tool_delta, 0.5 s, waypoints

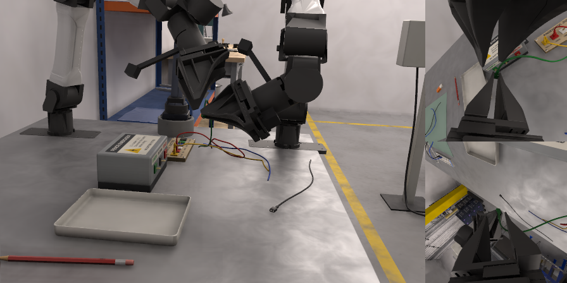R -28 146 778, 41 66 -62, -7 70 71, 32. L -2 164 761, -85 52 7, 45 66 60, 9. Camera 1168, 1 28 96, 100 -4 0

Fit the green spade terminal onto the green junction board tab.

R493504514498500502488 L499500500500500500491
